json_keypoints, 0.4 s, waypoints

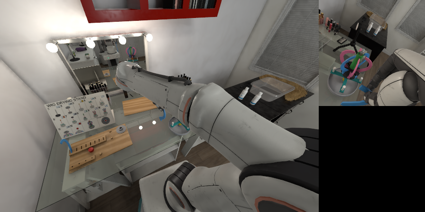R 412 -39 376, 9 -6 -99, 0 -100 6, 0, tips 22 57 176, 24 77 177, 9 64 89, -15 61 79, -31 60 72. Base. Camera 17 128 802, 68 -25 -69, -34 -94 0
{"arm": {"points": [402.1, -31.4, 495.0, 412.5, -28.9, 375.0, 412.5, -48.9, 376.3], "thumb": [22.0, 57.4, 175.7], "index": [24.0, 76.7, 177.4], "middle": [9.4, 64.0, 89.3], "ring": [-14.6, 61.1, 79.2], "little": [-31.3, 59.6, 72.4]}, "base": [0.0, 0.0, 0.000]}

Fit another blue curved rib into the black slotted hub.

{"arm": {"points": [406.4, -140.4, 468.5, 413.0, -144.8, 348.3, 402.6, -161.8, 350.0], "thumb": [26.7, 85.4, 163.7], "index": [28.3, 49.6, 164.4], "middle": [9.3, 64.0, 89.2], "ring": [-15.0, 61.6, 78.7], "little": [-30.6, 59.5, 72.5]}, "base": [0.0, -0.2, 0.000]}
